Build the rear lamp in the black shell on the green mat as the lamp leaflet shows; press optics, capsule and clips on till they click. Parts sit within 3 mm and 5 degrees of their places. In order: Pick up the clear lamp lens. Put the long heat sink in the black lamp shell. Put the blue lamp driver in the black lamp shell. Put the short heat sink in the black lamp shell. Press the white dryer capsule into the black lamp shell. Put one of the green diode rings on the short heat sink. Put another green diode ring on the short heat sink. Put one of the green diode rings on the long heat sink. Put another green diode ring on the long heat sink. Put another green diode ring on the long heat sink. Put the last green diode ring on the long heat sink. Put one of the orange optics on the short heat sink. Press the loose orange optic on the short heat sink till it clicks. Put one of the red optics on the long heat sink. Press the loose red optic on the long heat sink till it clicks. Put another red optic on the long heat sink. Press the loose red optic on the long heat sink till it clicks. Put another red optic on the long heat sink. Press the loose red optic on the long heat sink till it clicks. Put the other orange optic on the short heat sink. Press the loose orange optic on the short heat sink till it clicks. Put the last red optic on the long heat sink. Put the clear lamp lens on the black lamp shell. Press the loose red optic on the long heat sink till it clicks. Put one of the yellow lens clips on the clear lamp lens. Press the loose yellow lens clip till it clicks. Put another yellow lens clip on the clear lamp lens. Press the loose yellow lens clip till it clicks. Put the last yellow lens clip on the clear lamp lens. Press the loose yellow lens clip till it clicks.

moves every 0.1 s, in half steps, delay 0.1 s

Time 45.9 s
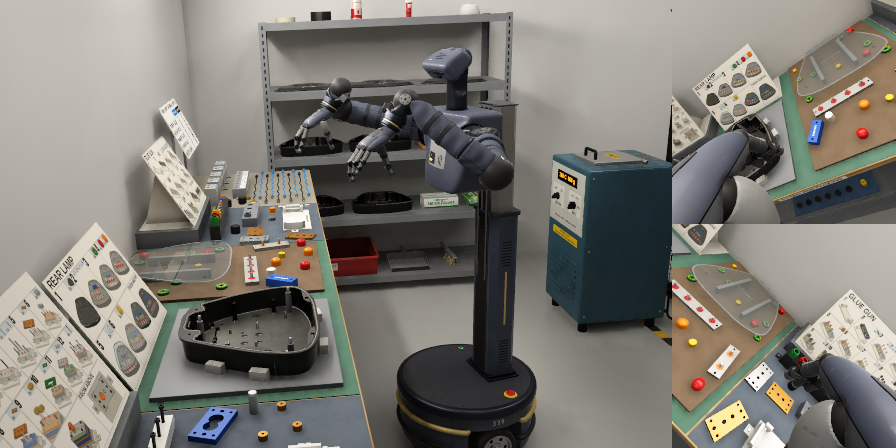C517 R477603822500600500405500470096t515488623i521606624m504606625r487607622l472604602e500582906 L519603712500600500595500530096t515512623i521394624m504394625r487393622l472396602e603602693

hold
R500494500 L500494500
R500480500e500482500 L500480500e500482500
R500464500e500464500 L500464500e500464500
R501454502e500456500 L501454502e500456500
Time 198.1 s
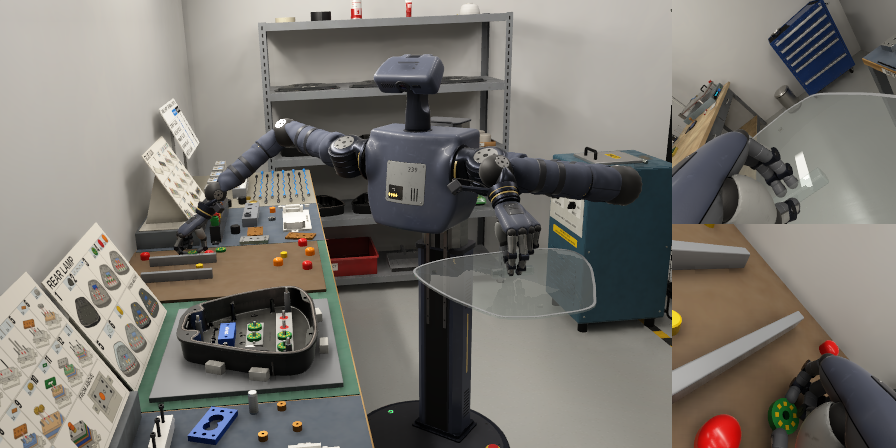C517 R372678774501600500409501458016t517525606i517567607m506544571r490540562l479539556e456587812 L585624574503598482484519597007t515465624i523443625m506443625r490457556l478458551e658596625

R512424484498500501500m500500497r500500497l500500498
R526430459498498501500m500500497r500501497l500500498
R539444435500498500500
R547466420500498500500m500500497r500501498l500501498e507478499
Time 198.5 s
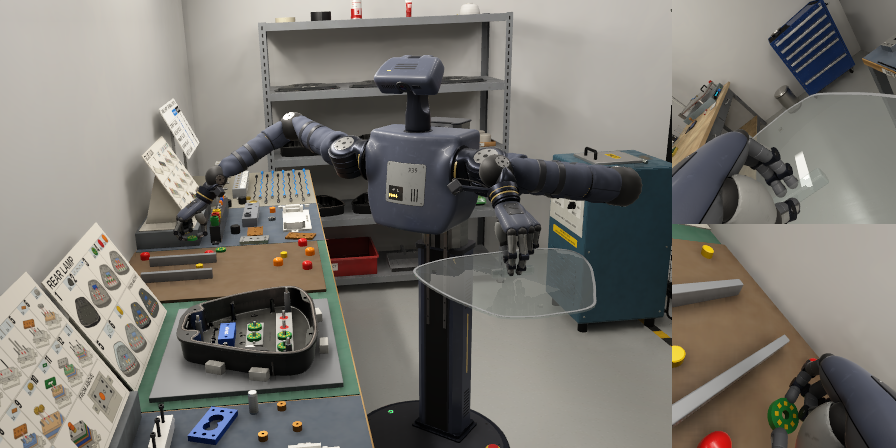C517 R376663768500600500410500457015t517525607i517567608m506544567r490541559l479540553e461580814 L586624574503598482484519597007t515465624i523443625m506443625r490457556l478458551e658596625

R550484411500496500500e497494497
R552494407499496498500e490504495
R552498407499496498500m500501498r500501499l500501499e482514492
R553500409
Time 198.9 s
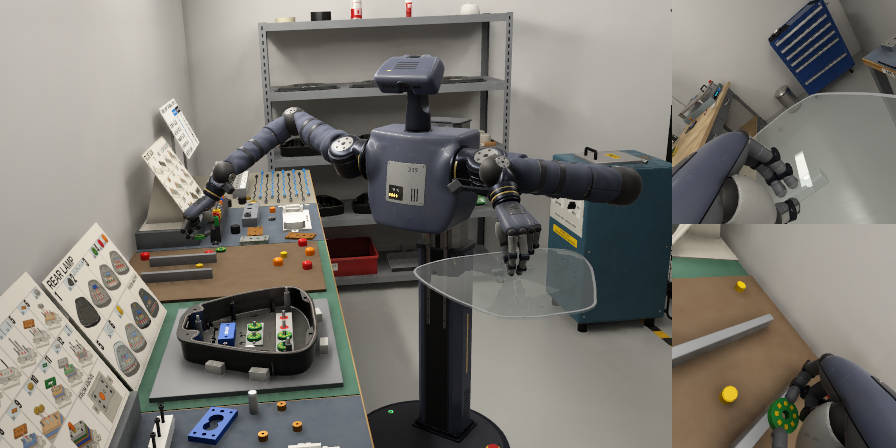C517 R389660746500600500411500454016t517525607i517567608m506544564r490542557l478541551e459580813 L586624574503598482484519597007t515465624i523443625m506443625r490457556l478458551e658596625

R553500409500496500500
R552502407499496498500
R552500407499496498500
R553500409500496500500
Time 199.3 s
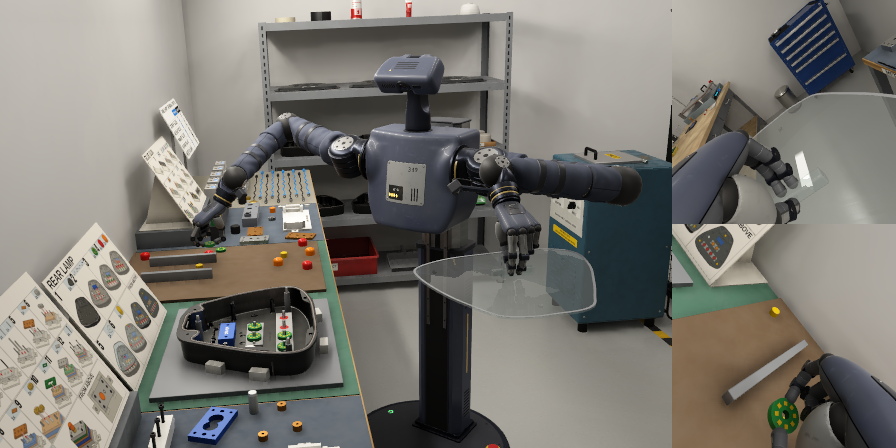C517 R399660729500600500412500453016t517525607i517567608m506545563r490542556l478542551e452585809 L586624574503598482484519597007t515465624i523443625m506443625r490457556l478458551e658596625

R553500409500496500500
R552500407499496498500
R552502407500496500500
R552502407500496500500
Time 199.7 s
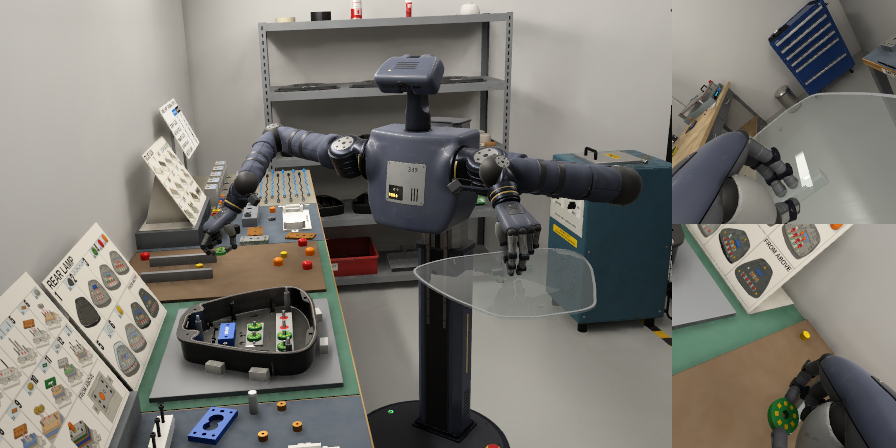C517 R412660706500600500414500450016t517525607i517567608m506545563r490542556l478542551e441594798 L586624574503598482484519597007t515465624i523443625m506443625r490457556l478458551e658596625

R553500409500496500500
R553500409500496500500
R553500409500496500500
R552500407500496500500e461546397
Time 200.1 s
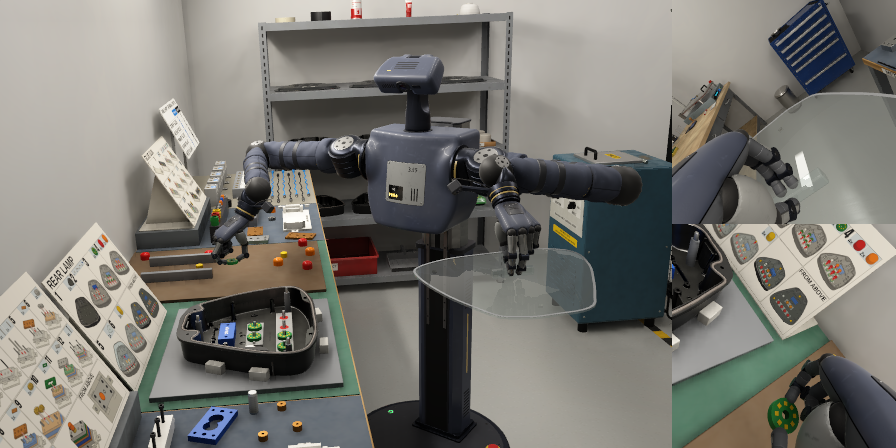C517 R424660686500600500415500447016t517525607i517567608m506545563r490542556l478542551e430606779 L586624574503598482484519597007t515465624i523443625m506443625r490457556l478458551e658596625

R552500407500494500500e470542389
R553498409e477536388
R553500409500496500500e485534386
R553500409e494530386
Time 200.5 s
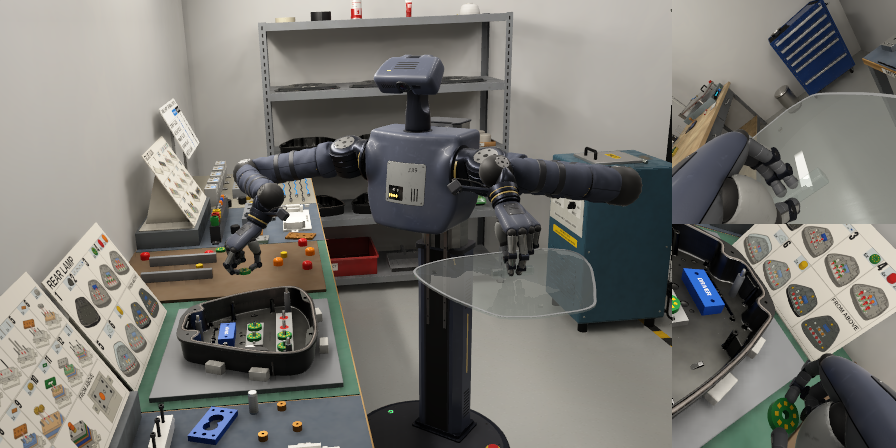C517 R435660666500600500417500445016t517525607i517567608m506545563r490542556l478542551e425614755 L586624574503598482484519597007t515465624i523443625m506443625r490457556l478458551e658596625

R553500409500496500500e504526385
R553500409e511518387
R553498409497496500500
R553500409
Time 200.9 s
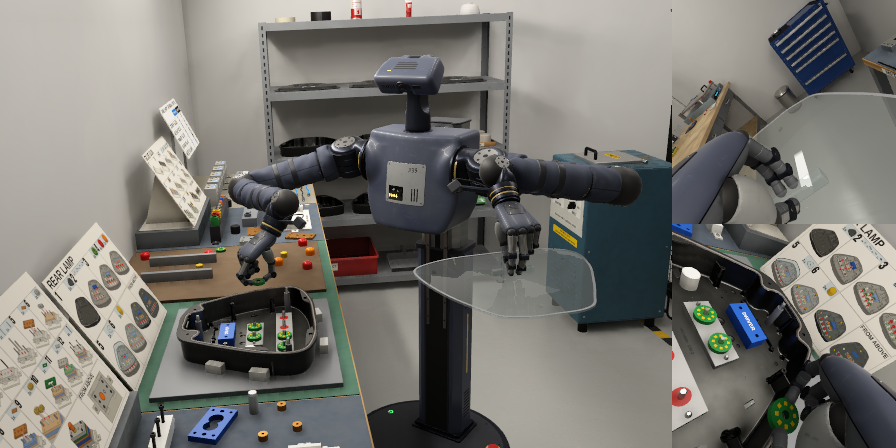C517 R445660648500600501418500443016t517525607i517567608m506545563r490542556l478542551e427619730 L586624574503598482484519597007t515465624i523443625m506443625r490457556l478458551e658596625

R552504410
R547510420t499506498i502491496r499501499
R539516435
R526524456
